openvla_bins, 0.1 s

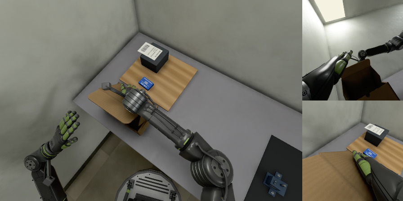R -130 13 669, -47 48 74, 24 -74 63, 29, tips 56 104 74, 26 144 97, 4 153 102, -18 145 98, -40 123 85. L -241 117 558, 85 -30 44, -19 59 78, 29, tips 55 -104 74, 27 -144 97, 4 -154 102, -17 -145 98, -40 -124 85. Base. Camera 710, -5 -38 -92

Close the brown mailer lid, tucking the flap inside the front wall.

128 128 128 128 128 128 78 128 128 128 128 128 128 128 128 128 128 128 128 128 128 128 139 114 135 143 119 122 77 128 128 128 128 128 128 128 128 128 128 128 128 128 128 128 128 128 128
